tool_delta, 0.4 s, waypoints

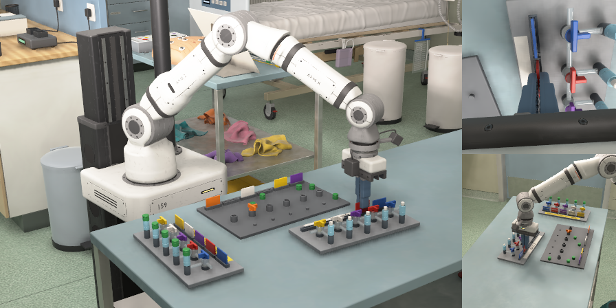R 291 696 1589, 1 100 0, 47 -1 -88, 2. Base. Camera 1604, -1 34 94, 100 3 0

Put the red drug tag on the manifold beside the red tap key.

R500500505500500499498 B500500500
